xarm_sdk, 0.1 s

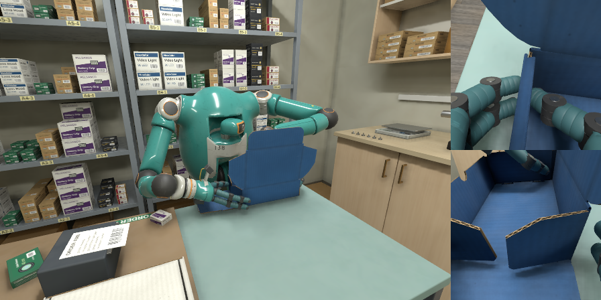R 442 -97 36, -3 94 -33, 100 3 1, 126, tips 0 -79 143, 12 71 148, -12 70 148. L 475 119 36, 79 2 -62, 4 -100 2, 3, tips 0 9 142, 12 -10 144, -12 -11 145. Base. Camera 1036 -342 392, -90 33 -30, 35 94 -3
right.set_servo_cartesian([441.9, -97.4, 35.9, 178.5, -70.7, 93.2])
right.set_gripper_position(850)
right.move_thumb(0.0, -79.3, 143.4)
right.move_index(11.5, 70.6, 148.0)
right.move_middle(-11.5, 70.4, 148.5)
left.set_servo_cartesian([474.7, 119.1, 35.7, 178.6, -51.9, 3.3])
left.set_gripper_position(20)
left.move_thumb(0.0, 9.4, 142.3)
left.move_index(11.5, -10.0, 144.1)
left.move_middle(-11.5, -11.5, 144.5)
base.move(0.0, 0.0, 0.0)

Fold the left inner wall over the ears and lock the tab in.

right.set_servo_cartesian([441.8, -97.1, 35.9, 178.5, -70.7, 93.1])
right.move_thumb(0.0, -79.0, 143.8)
right.move_index(11.5, 72.0, 147.3)
right.move_middle(-11.5, 72.4, 147.8)
left.set_servo_cartesian([474.8, 120.1, 35.8, 176.8, -52.2, 3.4])
left.set_gripper_position(0)
left.move_thumb(0.0, -11.4, 130.3)
left.move_index(11.5, 6.6, 136.5)
left.move_middle(-11.5, 6.5, 135.8)
base.move(0.0, 0.1, 0.0)
